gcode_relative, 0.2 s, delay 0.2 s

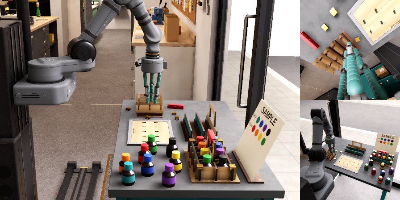R 498 184 80, 0 0 -100, -1 -100 0, 26. Base. Camera 442 -1533 620, 3 95 -30, 100 -2 2

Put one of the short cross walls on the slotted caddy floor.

G91 G1 X0.4 Y0.0 Z-12.4 A0.5 B0.1 C-0.2 S0.0
